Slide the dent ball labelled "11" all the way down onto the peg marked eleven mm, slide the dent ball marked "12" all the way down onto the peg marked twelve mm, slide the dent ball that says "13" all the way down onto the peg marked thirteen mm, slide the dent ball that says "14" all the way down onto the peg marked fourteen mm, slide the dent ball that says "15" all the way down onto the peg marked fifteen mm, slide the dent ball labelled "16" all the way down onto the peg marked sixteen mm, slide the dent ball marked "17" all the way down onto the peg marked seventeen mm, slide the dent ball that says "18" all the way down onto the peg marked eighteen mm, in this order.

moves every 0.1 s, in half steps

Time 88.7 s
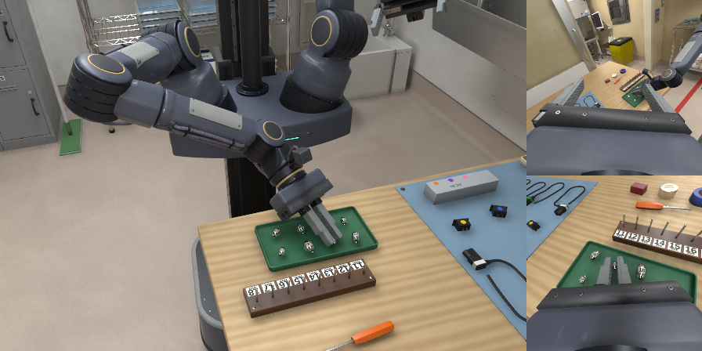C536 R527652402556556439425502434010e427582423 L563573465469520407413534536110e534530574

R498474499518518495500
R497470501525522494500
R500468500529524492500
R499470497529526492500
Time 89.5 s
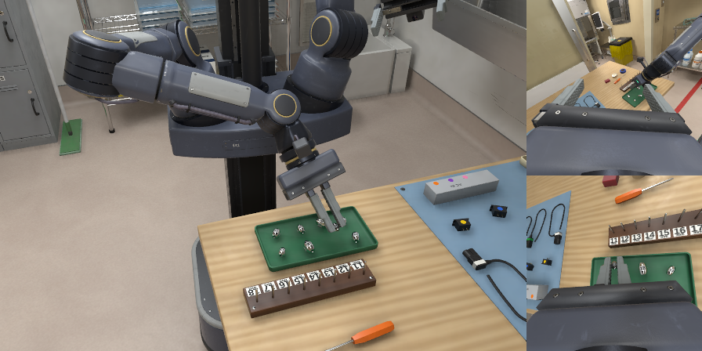C536 R527642400543573447410530468010e429573426 L563573465469520407413534536110e534530574

R503482488529526492500
R504486487529524492500
R505488485529526492500
R505490485529526492500
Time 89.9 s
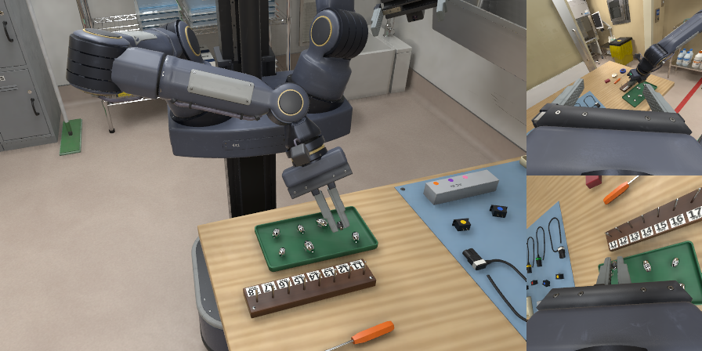C536 R528639397539580455409540492010e430572425 L563573465469520407413534536110e534530574

R506492483529526492500
R506494483529524492500
R506496483529524492500
R509498482530524493500
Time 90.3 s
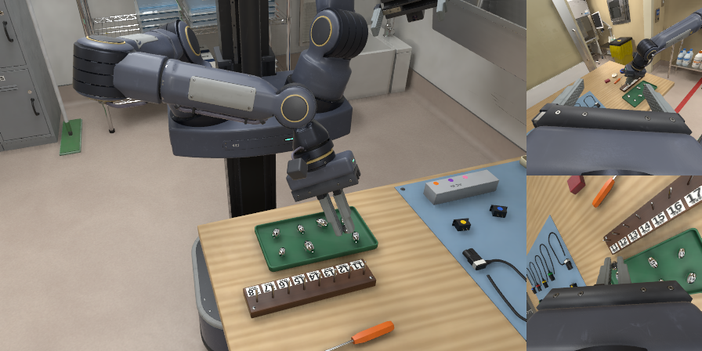C536 R530638393537587466412544517010e432575424 L563573465469520407413534536110e534530574

R509498482530526493500
R508500484529526492500
R506500483529526492500
R507502481529526492500
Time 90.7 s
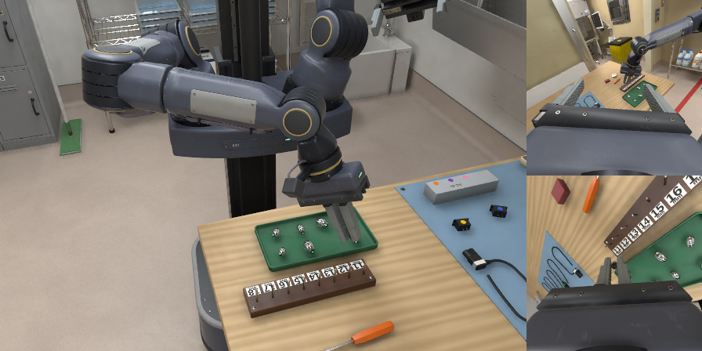C536 R532638389537590478420543542010e435579423 L563573465469520407413534536110e534531574

R507502481529526492500
R507502486529524492500
R507502486529524492500
R507504486529526492500e516530494
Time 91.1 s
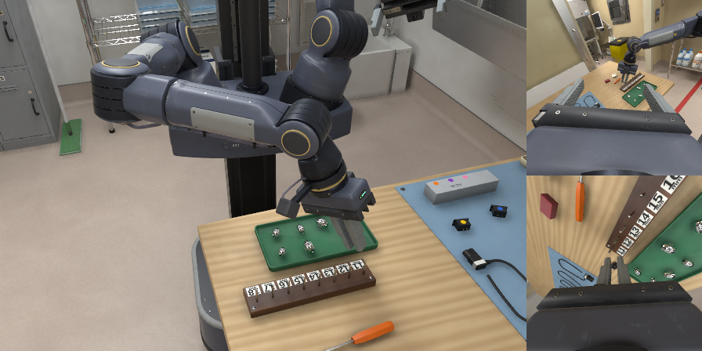C536 R533639386539591491432536564010e438584422 L563573465469520407413534536110e534531574

R506504487529526492500
R505504489529526492500
R505504489530526493500
R504504491530526493500
